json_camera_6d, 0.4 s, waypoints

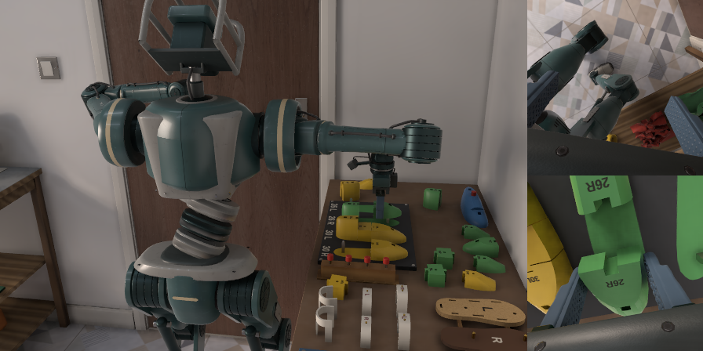R 341 100 1532, 4 93 36, 21 -36 91, 57. L -228 -51 1591, 5 93 36, 83 -24 50, 110. Base. Camera 716, -4 -93 -36
{"right": {"position": [0.341, 0.100, 1.532], "rotation": [-0.978, -0.040, 0.205, 0.206, -0.361, 0.910], "gripper": 0.057}, "left": {"position": [-0.228, -0.051, 1.591], "rotation": [-0.549, -0.278, 0.788, 0.834, -0.236, 0.498], "gripper": 0.110}, "base": [0.000, 0.000, 0.000]}

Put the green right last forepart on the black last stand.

{"right": {"position": [0.340, 0.101, 1.536], "rotation": [-0.978, -0.040, 0.205, 0.205, -0.361, 0.910], "gripper": 0.047}, "left": {"position": [-0.227, -0.052, 1.591], "rotation": [-0.547, -0.275, 0.791, 0.836, -0.235, 0.496], "gripper": 0.110}, "base": [0.000, 0.000, 0.000]}
